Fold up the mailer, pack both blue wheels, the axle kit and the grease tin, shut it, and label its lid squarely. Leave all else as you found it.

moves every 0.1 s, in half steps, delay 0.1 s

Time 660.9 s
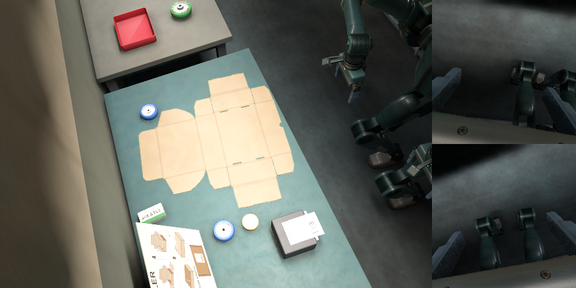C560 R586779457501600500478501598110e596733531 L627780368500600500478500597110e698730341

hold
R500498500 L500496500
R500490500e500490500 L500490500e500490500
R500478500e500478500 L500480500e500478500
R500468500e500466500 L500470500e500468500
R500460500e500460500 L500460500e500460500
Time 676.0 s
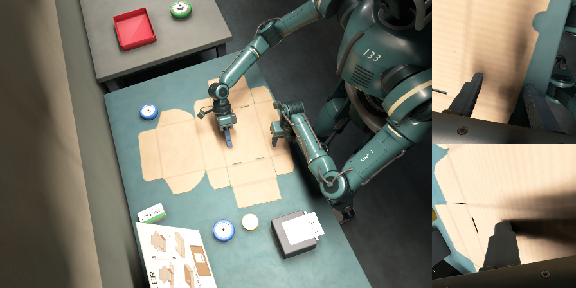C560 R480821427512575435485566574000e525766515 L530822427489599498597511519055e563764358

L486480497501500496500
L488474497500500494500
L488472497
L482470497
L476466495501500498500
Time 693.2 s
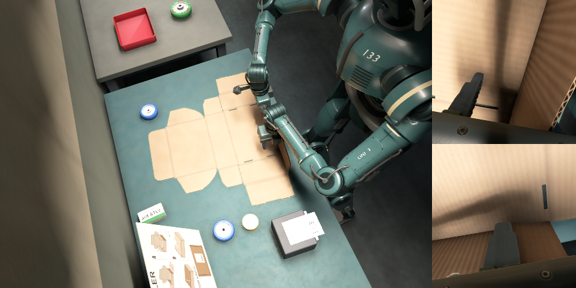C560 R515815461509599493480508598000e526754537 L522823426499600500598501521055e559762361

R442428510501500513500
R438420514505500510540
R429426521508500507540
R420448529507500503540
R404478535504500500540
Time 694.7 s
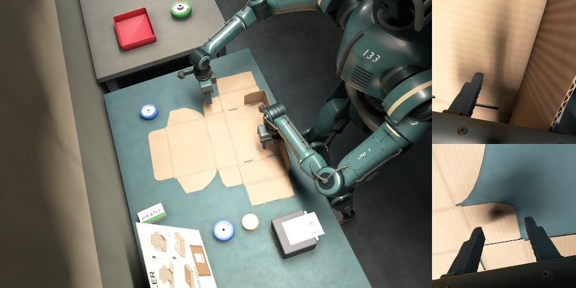C560 R459815481502600493479507598055e517747530 L522823426499600500598501521055e559762361

R500530500
R500524500
R500520500
R498514499
hold
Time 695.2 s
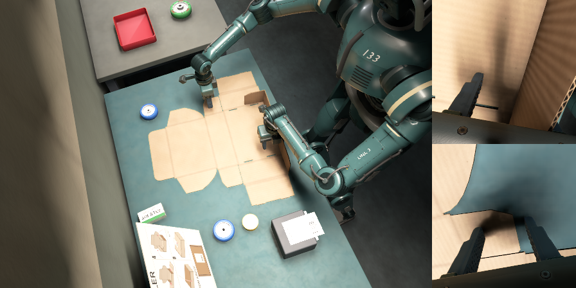C560 R459822481501600493479507598055e517749528 L522823426499600500598501521055e559762361

hold
R497506490498498499500 L501518498
R497504481 L501520498
R500504474 L501522498
R501504475 L501524498
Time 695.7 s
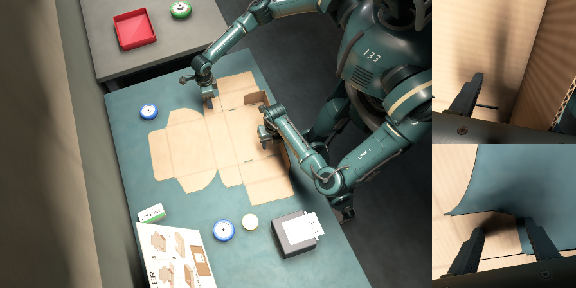C560 R459822479501600494479506598055e517750526 L522823426499600500598501521055e559762361

R502498484
R500492489
R500484489
R501478487
R502474484
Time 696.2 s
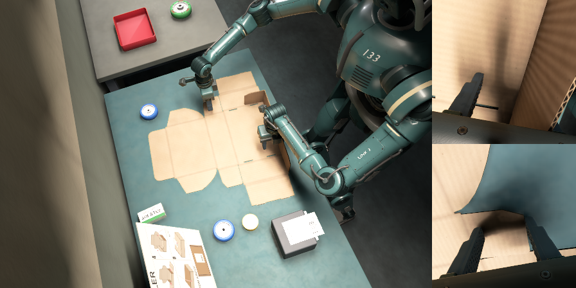C560 R460820478501600494479506598056e516749526 L522823426499600500598501521054e559762361

R503470482
R505466476
R505466470
R508466464
R508468458
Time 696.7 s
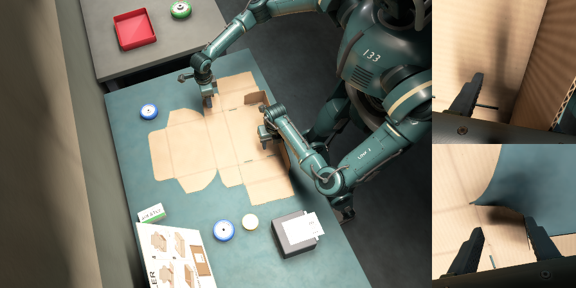C560 R460811475501600494479506598056e515747527 L522823426499600500598501522055e559762361

R510474452493500497500e490490487
R511480446488500497500
R511488444484500496500
R513494441481498495500
R512506442479498494500
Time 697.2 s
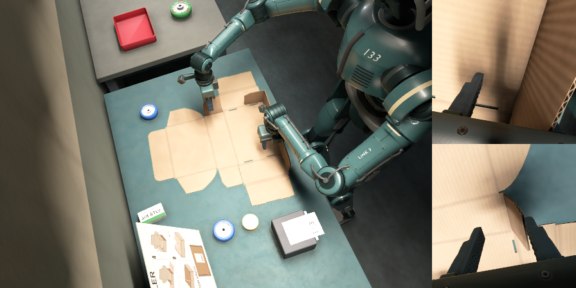C560 R463802464502599489479511597055e513745524 L522823426498600500598502522055e559762361

R511516446479500494500
R508528452484500496500
R506540457
R504548467500500500500
R505544472504500500500
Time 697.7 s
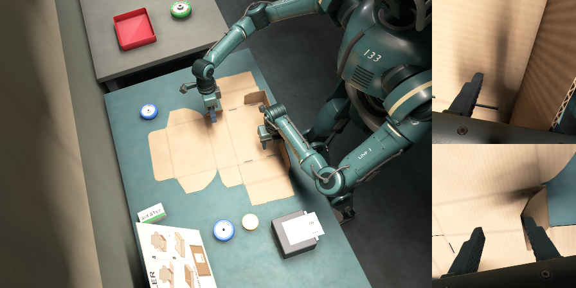C560 R466805450505597476479524595055e513749518 L522823426498600500598502522055e559762361

R502542479512500503500
R500546483516500504500
R499544487519500505500
R500536496519500505500
R495500513514500503500
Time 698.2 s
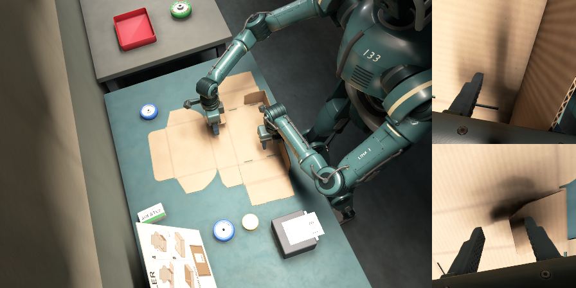C560 R467816444503599487479513597055e513752508 L522823426499600500598501522055e559762361

R489464534504500500479
R485454550
R486466557501500498460e497476551
R485482554504500495465
R485494550509500493500
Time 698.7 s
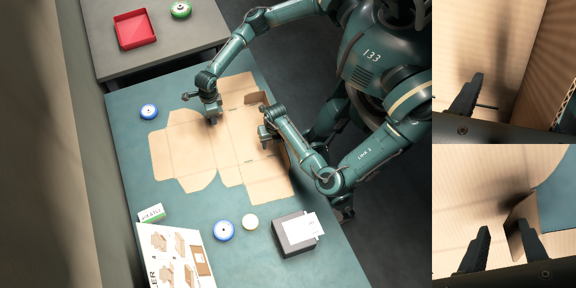C560 R465809455502600494479506597030e512747516 L522823426499600500598501522055e559762361

R487500544513500490500
R488500541513500490500
R492502525
hold
hold
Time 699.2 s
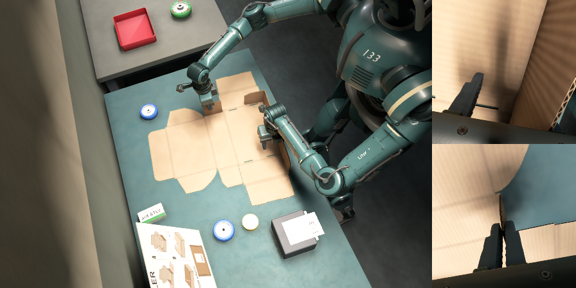C560 R462808465508600502479500598006e511745516 L522823426499600500598501522055e559762361

R498502499
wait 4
R496506500
hold
R496506500
hold
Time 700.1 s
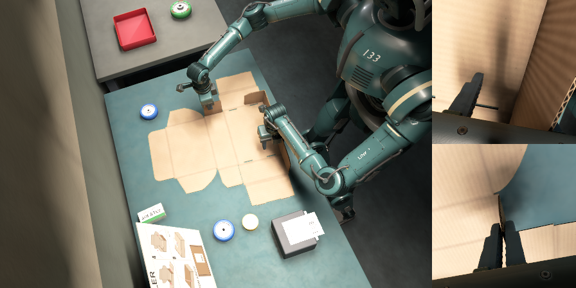C560 R462809465508600502479500598006e511745516 L522823426499600500598501522055e559762361

hold
hold
R498502499501500498497
hold
R496502499500500500500
hold
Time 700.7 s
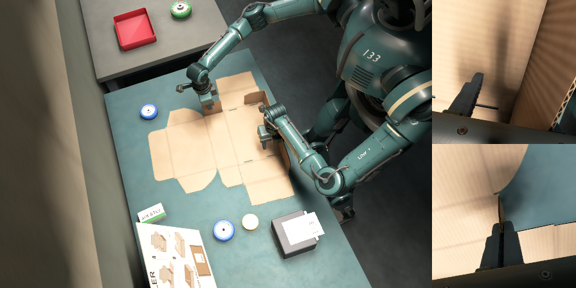C560 R462809465509600502479500598003e511745516 L522823426499600500598501522055e559762361

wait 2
R504498501499500504505
R510492502499500508500
R521488506498500510500
R530484505496498509500
R539484505496498511500
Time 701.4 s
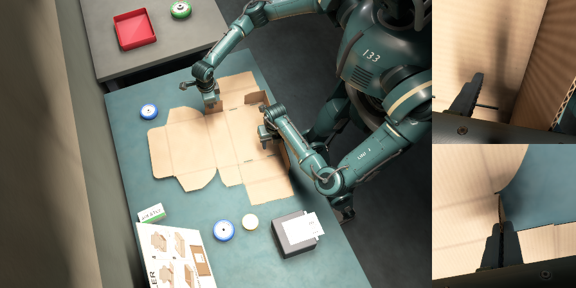C560 R465807466500600501479499598003e514746524 L522823426499600500598501521054e559762361

R545486505495498513500
R552492503493496512505
R557498503493494512500
R556506500493494512500
R555516502493496512500
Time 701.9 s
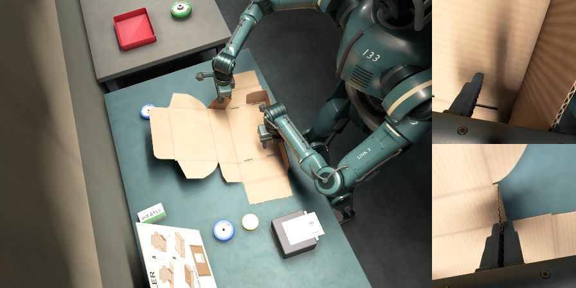C560 R474805469483599498480498598004e520746536 L522823426499600500598501520054e559762361

R553524502494496509500
R551532501494494509500
R545538501495494507500e523506524
R539544498496496505500e519508516
R523554496495496502505
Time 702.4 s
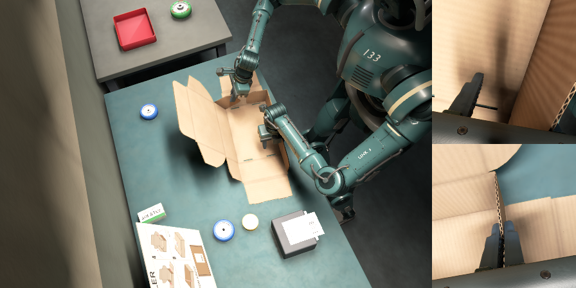C560 R485807471466594495480498598004e527746545 L522823426499600500598501520054e559762361

R509566493496494500500
R498570493496494500500
R492562493497496501500
R494554493
R497546497
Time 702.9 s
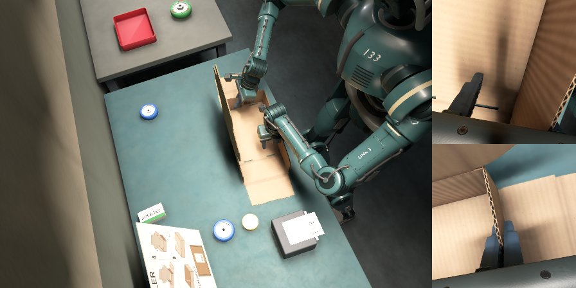C560 R488818471460591491480501598003e531751545 L522823426498600500598502521055e559762361

R499542497
hold
hold
hold
L504502495
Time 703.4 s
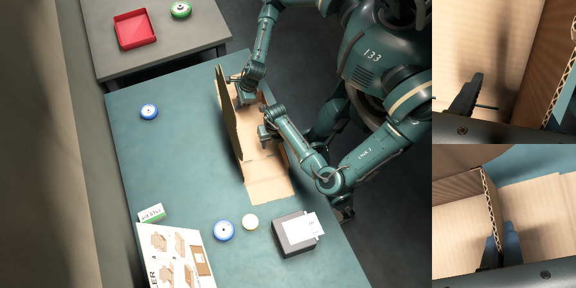C560 R487820471462592491479500598003e530752544 L522823426498600500598502521055e559762361

L504474495
L501436498
L501406503501496498460
L503404497501490503460
R504528500501498498505 L506412490504482506460
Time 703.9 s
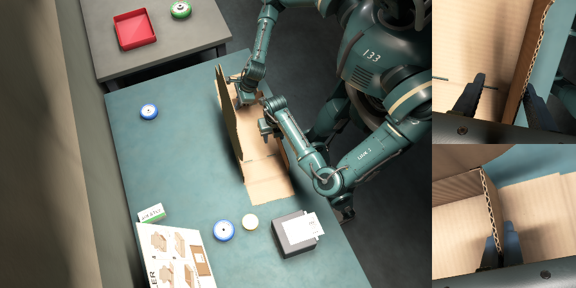C560 R487821471461592491479500598003e530752544 L523808426500600501597500523045e557758359

L511432477507466509460
L518456466513454511500
L521476457516444513500
L525488454518438514500
L527500459521436513500
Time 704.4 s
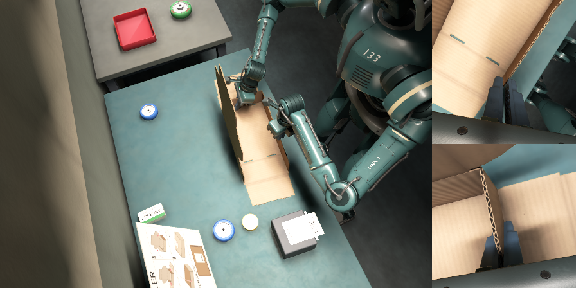C560 R487821471461592491479501598003e530752544 L527794417487599508580505559001e563757348

L527508463524436510500
L526514472530438505500
L528520477533438504500
L530524479535440503500
L528526479535442503500
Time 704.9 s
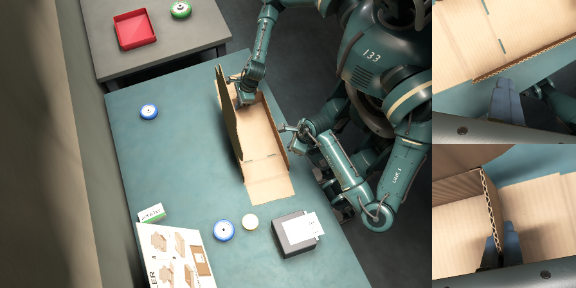C560 R487821471461592491479501598003e530752544 L536797409471593521533489594000e587763336

L525532480533448504500
L522540483528458507500
L519550486521470506500e577488485
L513554488514482508500
L507546494508494507500
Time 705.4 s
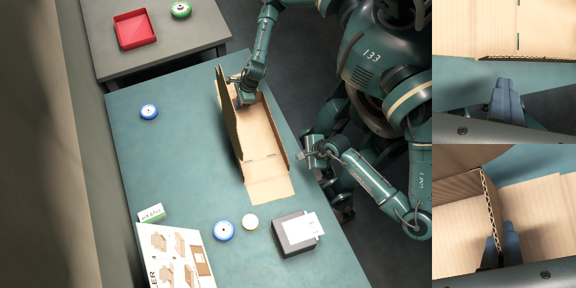C560 R487821471461592491479501598003e530752544 L543809403455584531496464593000e616762329

L499532497505500504500
L478520502
L455512504
L441506498500500494500
L436502494501500487500
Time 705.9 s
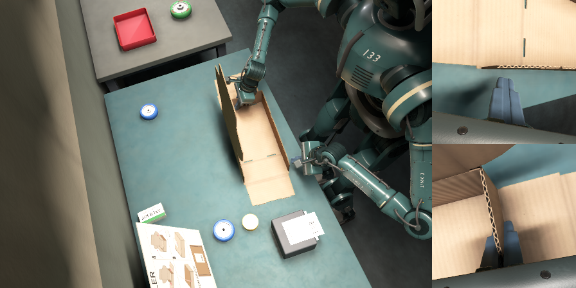C560 R487821471461592491479500598003e530752544 L537814404454582532496462592000e615764331

L436502505499498480500
L435502522496496473500
L440502539492496467500
L445500551488496461500
L458502563486496460500
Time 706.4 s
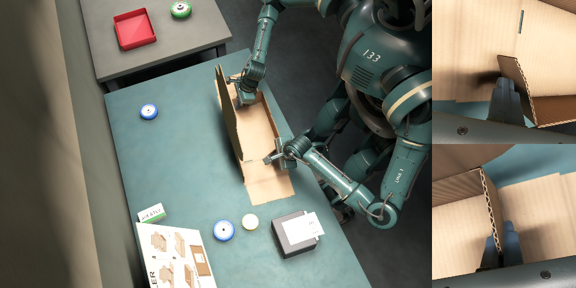C560 R487821471461592491479500598003e530752544 L519814410478594527483470594000e585770345

L473504569485498462500
L492508574484498466500e412494586
L509512570482500474500
L521514551487500484500
L525514534492500493500
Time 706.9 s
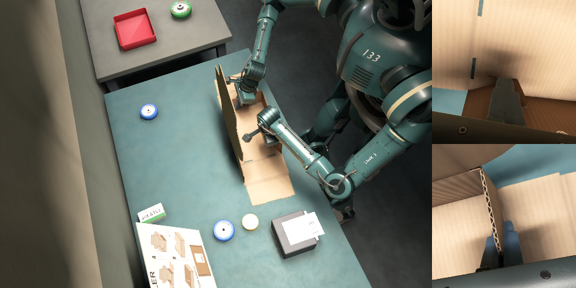C560 R487821471461592491479500598003e530752544 L518816427504599513477488596000e567770363

L519510518495500496500
hold
R504528501
hold
L494498498
L477472487498502506500
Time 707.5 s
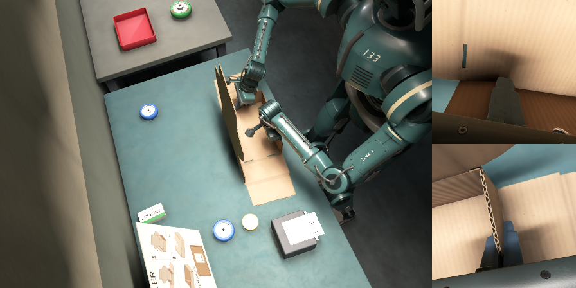C560 R487821470461592491479500598003e530752544 L522817430506599510476492597000e566771368

L458444475496500511500
L453424462494500510500
L458420453496502509500
L469434438508502512500
L480456421524502516500
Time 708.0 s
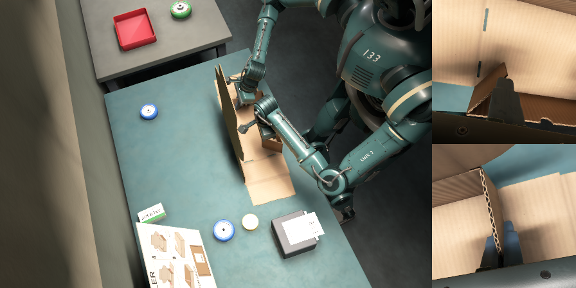C560 R487821470461592491479501598003e530752544 L513801423498600507478493597000e560765363

L491484404542504523500
L497506398555506528500
L488518399557506529500
L473528405554506526500
L448542413548506519500
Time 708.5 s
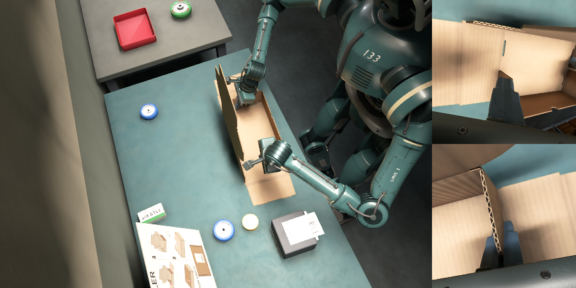C560 R487821470461592491479501598003e530752544 L509798395476584549489447584000e590766336

L429550429540506514500
L420550462529504509500
L421544493517504505500
L438532521
L455520538
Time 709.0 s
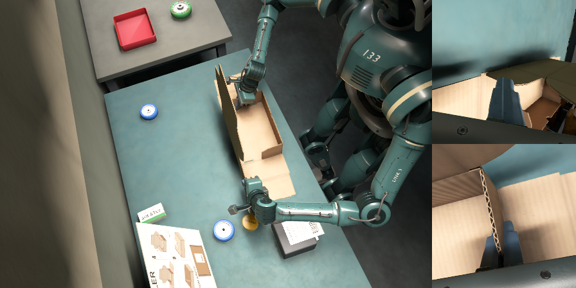C560 R487821470461592491479500598003e530752544 L491810383471563572498424565000e579768345

L475510537500500500500
L491504529499500504500
L525504523488498515500
L551502524477496525500
L550502526469492524500
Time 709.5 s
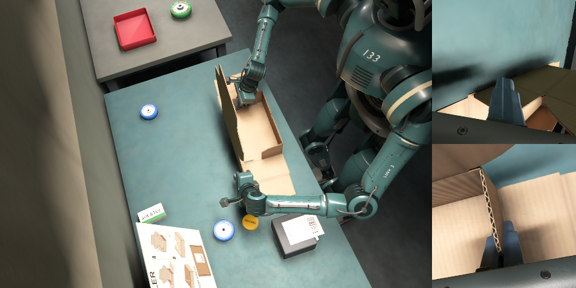C560 R487821470461592491479501598003e530752544 L489811390468564570501427568000e580770347

L535502527464488514500
L526502527464486509500
L522502526464486509500
L517502528467486502500
L513504533467484496500
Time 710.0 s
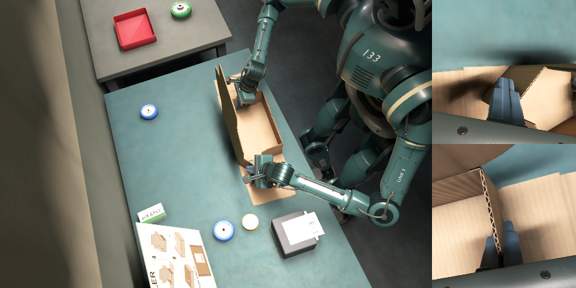C560 R487821470461592491479501598003e530752544 L499811398451578539502456590000e593774345

L509502532468482494500
L508502533469482492500
L502500550475486492500
L490500565481490495500
L471502562
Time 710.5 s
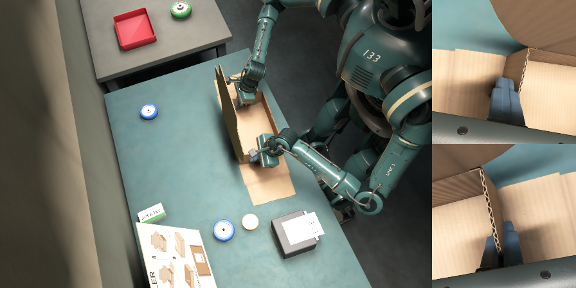C560 R487821470462592491479501598003e530752544 L502811409452587509486482597000e584778359

L456502551
L448500527e455488527
L452500507
L468502498
R504528501
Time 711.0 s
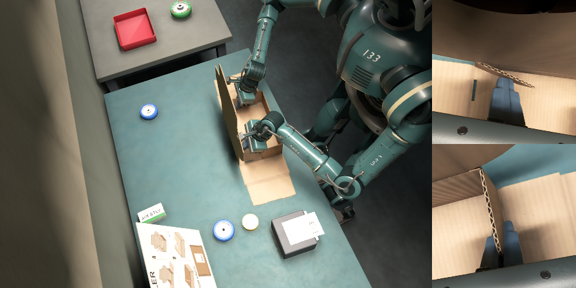C560 R487821470462592491479501598003e530752544 L492811417452588507485485598000e574777367

hold
hold
L510474497497498497500
L526446493495496491500
L540438479491494484500
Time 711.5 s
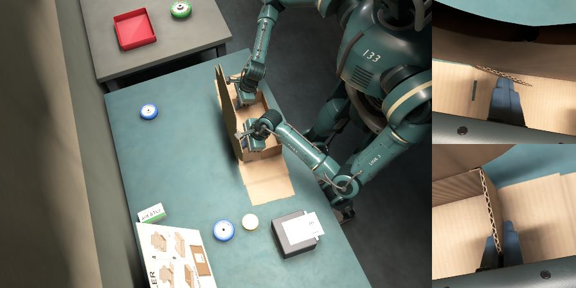C560 R487821470461592491479500598003e530752544 L493807417454589505484486598000e573776367

L547444458489494474500
L549464431487494467500
L549484408488494465500
L547504392492496467500e516484442
L541520385495498470500e525468415
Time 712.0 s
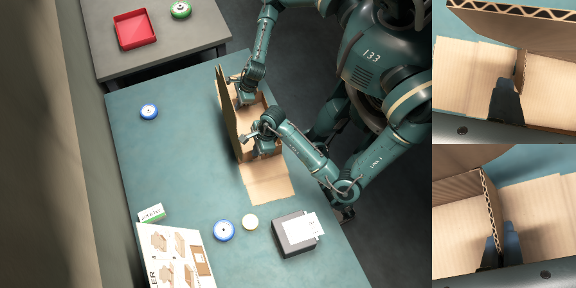C560 R487821470462592491479501598003e530752544 L506797401477597495477500597000e571772361

L537530385498498473500e527456403
L536536387499498476500e536462420
L529548404499500480500e539482451
L523558421498500484500
L516566444495500490500
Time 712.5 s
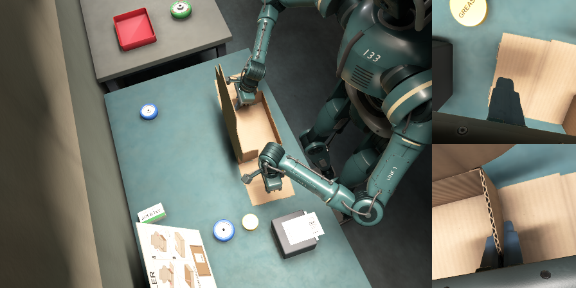C560 R487821470461592491479501598003e530752544 L515806372499600493477507597000e580764341

L508566464496500494500
L504554480497500497500
L501534487
L498528495
L498526499
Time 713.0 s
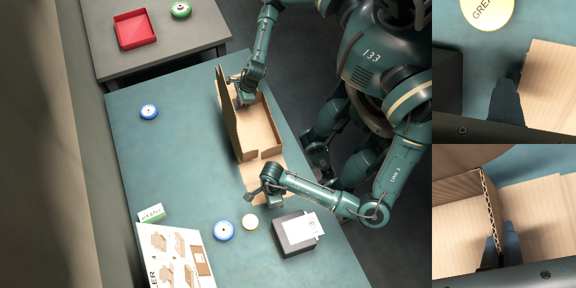C560 R487821470462592491479501598003e530752544 L517821364503599490477510597000e585766340

L497524501
L497518501
L497510501
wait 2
L498504506
L496504511
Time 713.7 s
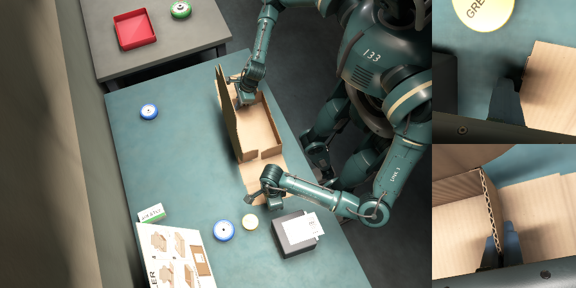C560 R487821470461592491479501598003e530752544 L517824364502599490477510597000e585767341

L494504521500500500500
L492502527
L493498523
L496494511
L496486511
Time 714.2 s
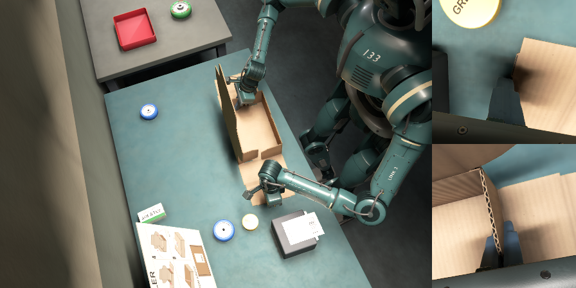C560 R487821470461592491479500598003e530752544 L517824367503599489477511597000e583768343

L496482511
L495480513
L494478515
L493478517
L495478517507500503500
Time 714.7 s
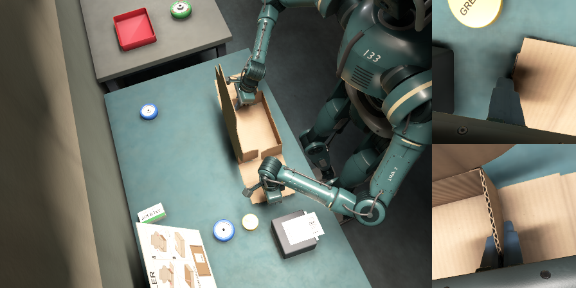C560 R487821470461592491479500598003e530752544 L517819368503599488477512597000e582767342

L495476519510500502500
L493474523512502503500
L491472529512502503500
L490474530512502503500
L491476535514500503500
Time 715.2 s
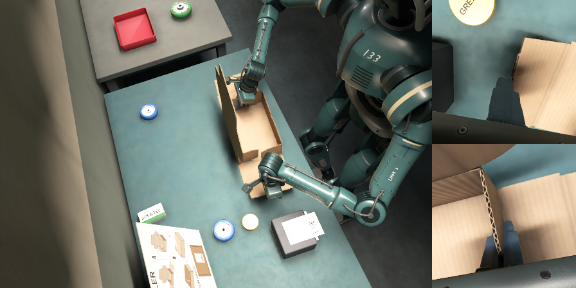C560 R487821470461592491479500598003e530752544 L516812371501600494477506597000e582766342

L491480535516500504500
L492490527
hold
hold
hold
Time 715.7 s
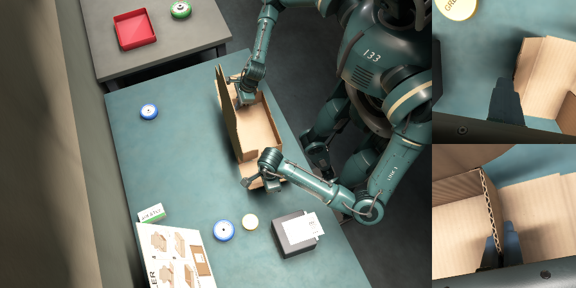C560 R487821470461592491479500598003e530752544 L514807376499600502476498597000e580766343

L495516517516502504500
L493524529529502507500
L491522533536500508500
L489512532534500507500
L492496527522500504500
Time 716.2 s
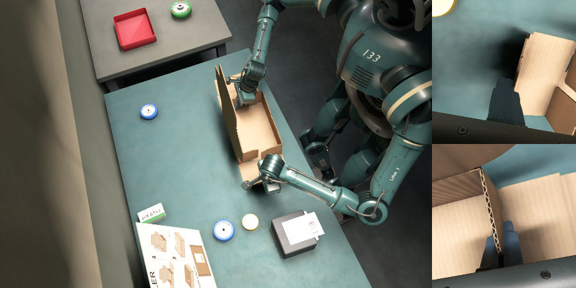C560 R487821470462592491479501598003e530752544 L513810381495598519477480595000e585769343

L493482523512500503500
L493470529
L490462537
L487460549
L484462556
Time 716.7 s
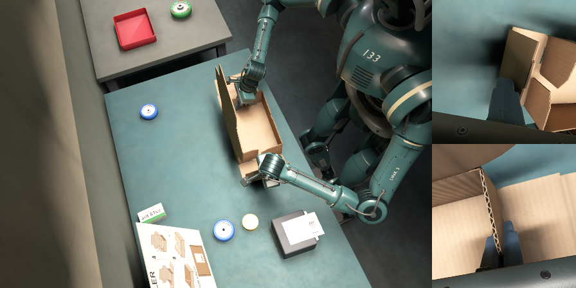C560 R487821470462592491479500598003e530752544 L511803389493595530478469593000e581769346

L484466562
L484474562500500500514e461496528
L486486557
L487496549500500500528
L488506541
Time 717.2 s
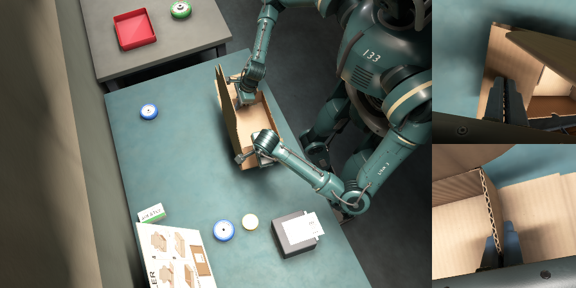C560 R487821470462592491479500598003e530752544 L508796404493595530478470593008e573769352

L489514534500500500525
L492520527
L493526517501502498521
L497530507
L497530503500500500500
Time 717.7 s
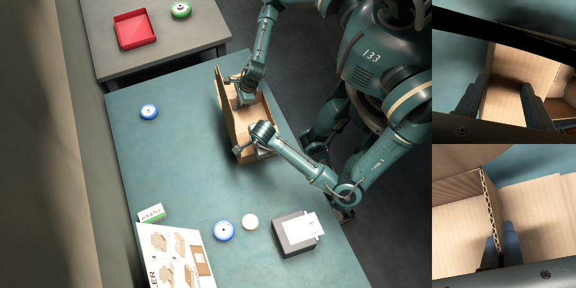C560 R487821470461592491479501598003e530752544 L506800412493595530478469593055e571770358

L498522499
hold
hold
hold
L499514497496500499500
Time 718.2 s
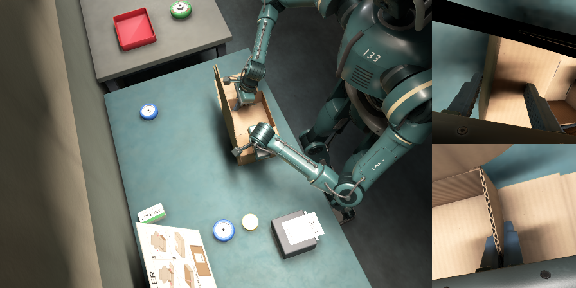C560 R487821470462592491479501598003e530752544 L506803412492595530478469592056e571771358

L497522501491500496490
R504528501502498501500 L497524507486500499500
L495522513483500504489
L496532509476498512500
L498544506472498517490
